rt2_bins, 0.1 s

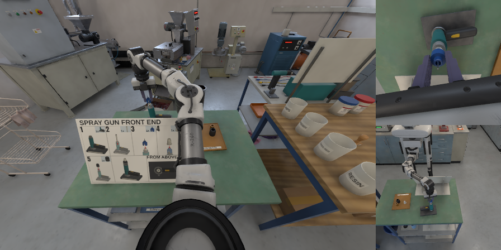R 852 254 194, -1 0 -100, 26 -97 0, 25. Base. Camera 251 3 593, 71 3 -70, 4 -100 0

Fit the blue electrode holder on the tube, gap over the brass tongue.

0 128 127 127 128 128 130 255 128 128 128
